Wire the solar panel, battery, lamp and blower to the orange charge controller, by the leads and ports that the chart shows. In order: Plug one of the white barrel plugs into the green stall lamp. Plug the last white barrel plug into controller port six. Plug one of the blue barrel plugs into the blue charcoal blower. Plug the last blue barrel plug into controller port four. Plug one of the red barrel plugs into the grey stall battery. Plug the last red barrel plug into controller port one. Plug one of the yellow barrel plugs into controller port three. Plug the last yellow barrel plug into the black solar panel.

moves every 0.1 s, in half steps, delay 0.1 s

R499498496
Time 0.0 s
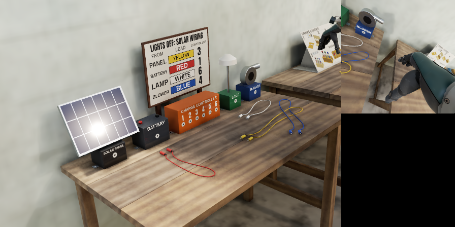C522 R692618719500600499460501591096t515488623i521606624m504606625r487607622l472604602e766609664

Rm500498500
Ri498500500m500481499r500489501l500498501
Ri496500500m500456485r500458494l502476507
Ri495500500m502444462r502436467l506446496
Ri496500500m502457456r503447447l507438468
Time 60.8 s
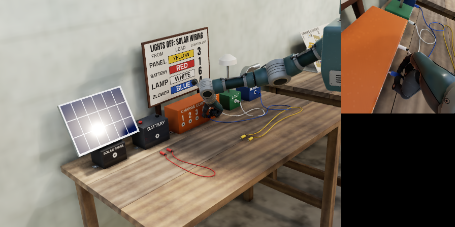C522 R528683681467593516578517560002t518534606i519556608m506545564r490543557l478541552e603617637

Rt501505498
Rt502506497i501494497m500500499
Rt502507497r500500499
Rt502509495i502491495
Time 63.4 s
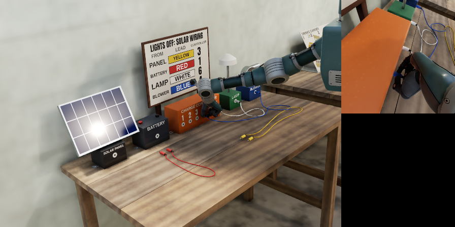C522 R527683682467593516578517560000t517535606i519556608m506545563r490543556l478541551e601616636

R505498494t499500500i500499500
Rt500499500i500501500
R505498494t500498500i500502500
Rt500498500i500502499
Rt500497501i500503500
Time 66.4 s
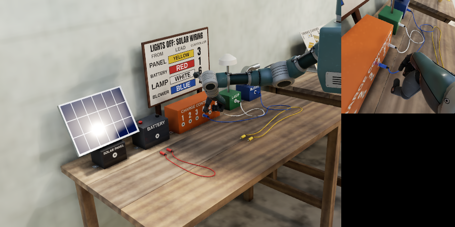C522 R528671667467593516578517560013t517527606i517566608m506543574r490540566l479540559e605621638

B517559500
B518564500
B519567500
B519568500
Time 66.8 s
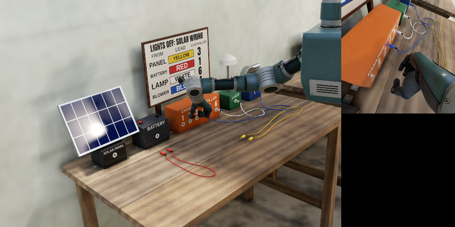C522 R509671651467593516578517560013t517527606i517566608m506543574r490540566l479540559e587621622

B519567500
B518565500
B517560500
B516554500
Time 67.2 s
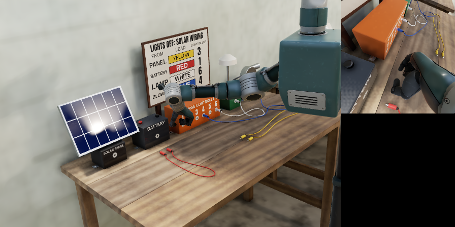C522 R487671632467593516578517560013t517527606i517566608m506543574r490540566l479540559e565621604

B514547499
B511539499
B508529500
B505518500
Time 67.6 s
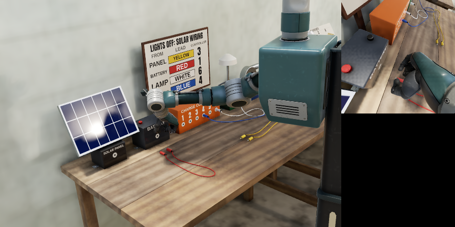C522 R471671619467593516578517560013t517527606i517566608m506543574r490540566l479540559e549621591

hold
hold
hold
hold
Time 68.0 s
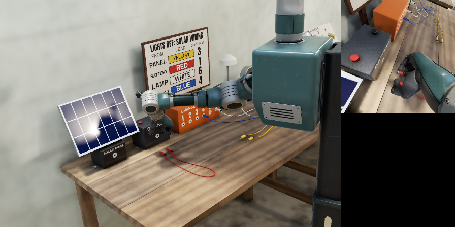C522 R467671616467593516578517560013t517527606i517566608m506543574r490540566l479540559e545621588

hold
hold
hold
hold
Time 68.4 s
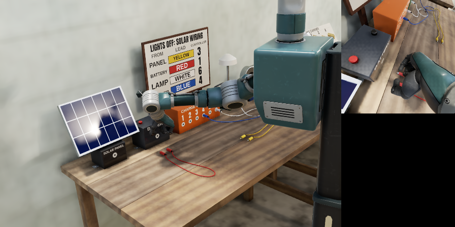C522 R467671616467593516578517560013t517527606i517566608m506543574r490540566l479540559e545621588

hold
R512506483503500498500
R522516466507500492500
R530532443512498486500
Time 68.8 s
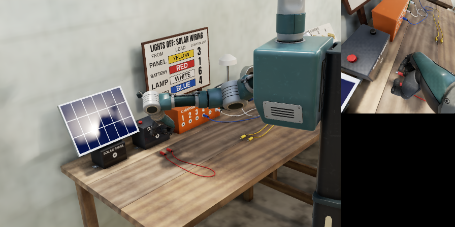C522 R469672615468593517578516560013t517527606i517566608m506543574r490540566l479540559e545621587

R532542429515496484500
R526542435515496486500
R519532456510498490500
R510516477
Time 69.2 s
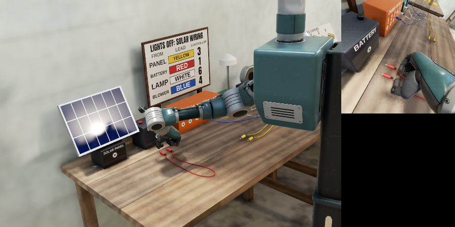C522 R475680603477594526578502563013t517527606i517566608m506543574r490540566l479540559e547628582

R503506490502498499500
R500500497
hold
hold
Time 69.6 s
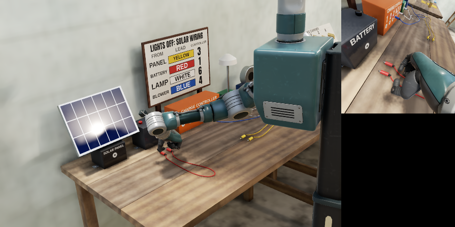C522 R475681601478594526577500564013t517527606i517566608m506543574r490540566l479540559e547629581

hold
R502498499
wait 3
R496506505
R492514513
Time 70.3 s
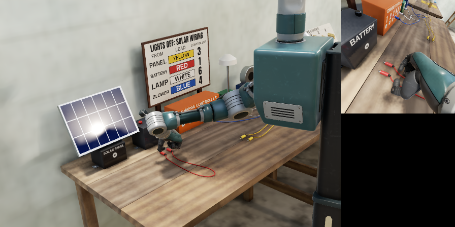C522 R476681601478594526577500564013t517527606i517566608m506543574r490540566l479540559e547629581

R484526525
R480536530502500499500
R482536523
R490532513
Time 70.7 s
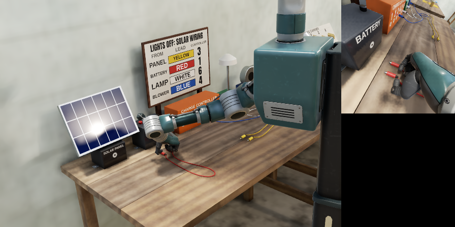C522 R472688607479594527577499563013t517527606i517566608m506543574r490540566l479540559e544628579

R494524502
R496518498
R496512495
R499510496
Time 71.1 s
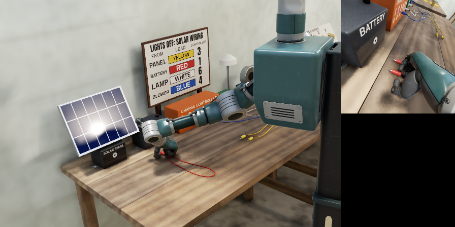C522 R471692608479594527577499563013t517527606i517566608m506543574r490540566l479540559e541628576

hold
hold
R500502497t500502501i500497500
R500504497t500504501i500495500
hold
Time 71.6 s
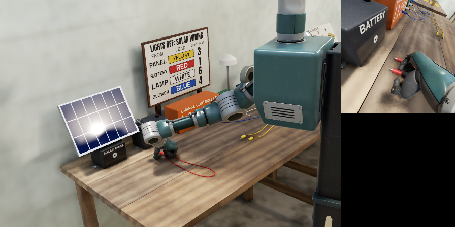C522 R470693608478594527577499563012t517528606i517566608m506543574r490540566l479540559e540628575

R503502498t500503500i501495500
Rt500503500i501495500
Ri501495500
Rt499503500i500495500
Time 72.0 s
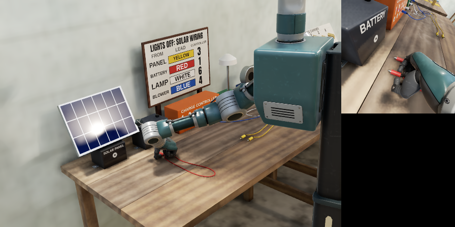C522 R470693607478594527577500564005t518532606i518560608m506543574r490540566l479540559e540628575

Ri500495500e496494505
R502498499t500500499i500499499
R502492499t501503498i501496497m500500498r500500498l500500498
R502484499t501507496i501494495m500500497r500500497
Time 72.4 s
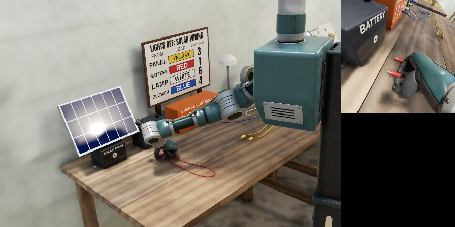C522 R470693608479594527577499563002t517533606i518557608m506543574r490540566l479540559e540627576

R502476499t501505498i501496497m500500497l501500497
R506464501498500501500t499501499i500498499m500500497r500500497
R510452507496498505500m500500497r500500497l501501498
R522450523493498508500m500500497l500500498
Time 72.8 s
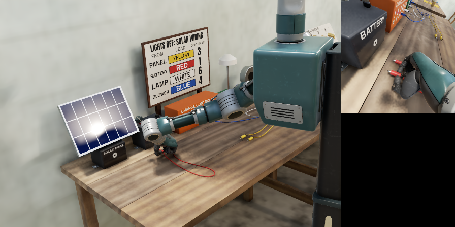C522 R471689608478594526577500564001t518534605i519557607m506543571r490540563l479540557e542627578

R535456536490498513500t500501500m500500497r500500497l500500498
R536476548486498515500t501502499i501496498m500500497l500500498
R527496552486498515500t501501500i501497499m500500497r500501497l500501498
R506510548491498512500t500501499l500501498
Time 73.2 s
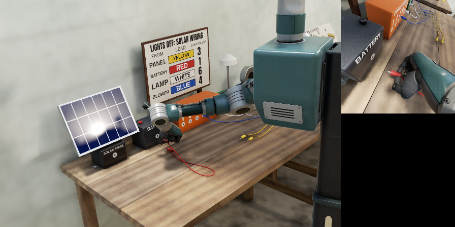C522 R476680615470593519576511564001t518534606i519557607m506543567r490540560l479540554e553627588

R489514538m500501498
R485510526t499503499i500495498r500501499
R486504515500500500500t500503499r500502499
R495500506l500501499
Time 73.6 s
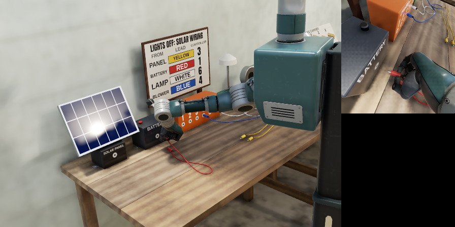C522 R475683624465593515574517564002t518534606i519557608m506544564r490541558l478541552e554626590

hold
hold
R500498497l501500500
R499498498
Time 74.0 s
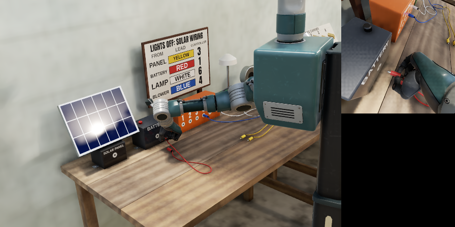C522 R474683625465593515575518564002t518534606i519557608m506544564r490543557l478542551e553625590

R495498504500504500500
R492498509499506498500
R488498511499506498500
R489498508499506498500
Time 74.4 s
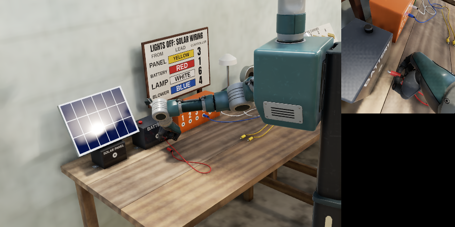C522 R474683626466593515576517563002t518534606i519557608m506544564r490543557l479542552e551624589

R492498509500506500500e478484497
R492498509
R492496509
R492498506
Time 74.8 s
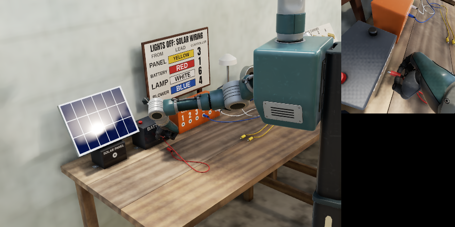C522 R471683629467593516578517560002t518534606i519557608m506544564r490543557l479542552e547622589

R495498506
R495498504
R497498502
Rt501504498i501495498
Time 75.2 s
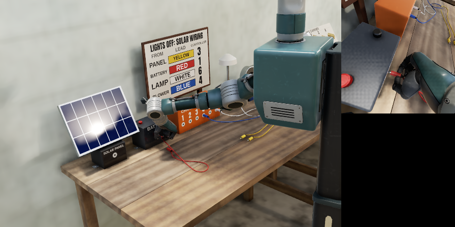C522 R470683630467593516578517560001t517534606i519557608m506544564r490543557l479542552e545621588

Rt501505498
Ri501493497m500501499r500500499
Rt502508496i502491495
R497496500t502514492i503486491m500500501r499500500
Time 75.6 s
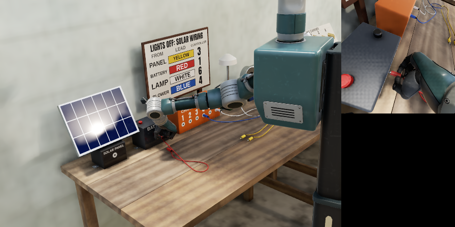C522 R470683630467593516578517560001t517535606i518557608m506545564r490543557l479542552e545621588

Rt503518489i504482488m500500501
R494496502t503518489m500499500
R495496504t503519489i504482488m500500499r500501499
R494496505l500500499
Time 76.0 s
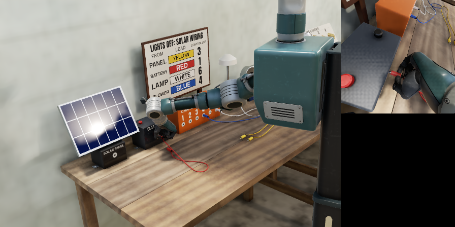C522 R469683630467593516578517560000t517535605i519556607m506545564r489543557l479542552e544620588

R492496509
R490496510
R490496510
R490496507
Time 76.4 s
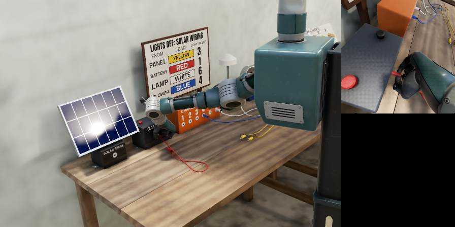C522 R469683631467593516578517560000t516535605i519556608m506545563r490543556l478542551e543619587

R492494509
hold
hold
hold
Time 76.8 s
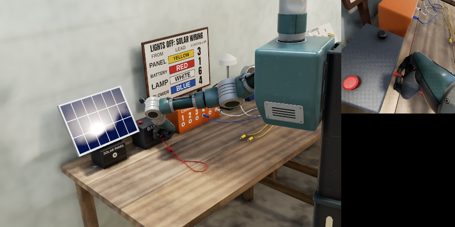C522 R468683632467593516578517559000t515536605i519556608m506545563r490543556l478542551e542619586

R497496500
R502496493
R504496492
R504496492
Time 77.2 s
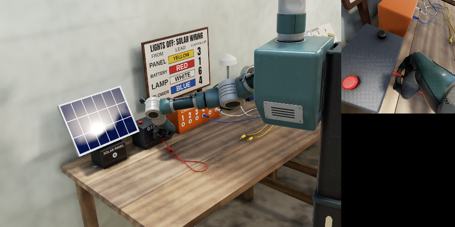C522 R468683632467593516578517560000t516536605i519556608m506545563r490543556l478542551e543619587

Rt505517491i504483489m500500499
Rt504514492i503486491
R504496495t504516491i504484490
Rt503518490i504482488
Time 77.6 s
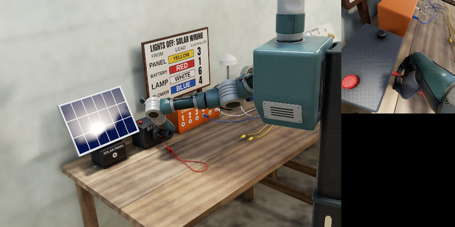C522 R468683631467593516578517560000t518535606i519556608m506545562r490543556l478542551e543620587

Rt503519489i504482487
Rt502515492i503486491
Rt501505497i501495497
Rt500499500i500501500
Rt500499500
Rt500498500i500502500
R502498496t500497499i500502499
